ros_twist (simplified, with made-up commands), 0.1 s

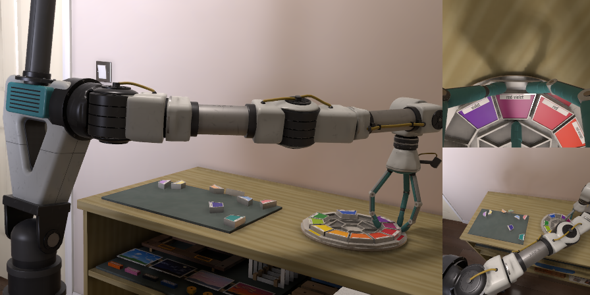R 647 -638 31, 0 0 -100, -100 -6 0, 48, tips 0 -22 199, 19 11 199, -41 24 199. Base. Camera -776 -1072 494, 80 56 -19, 58 -81 4

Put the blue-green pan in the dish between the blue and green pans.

twist: {linear: {x: -0.002, y: 0.000, z: 0.021}, angular: {x: 0.00, y: 0.00, z: 0.00}}
gripper: {position: 0.048}
thumb: {thumb_x: 0.000, thumb_y: 0.000, thumb_z: 0.000}
index: {index_x: 0.000, index_y: 0.000, index_z: 0.000}
middle: {middle_x: 0.000, middle_y: 0.000, middle_z: 0.000}
cmd_vel: {linear: {x: 0.000, y: 0.000}, angular: {z: 0.00}}
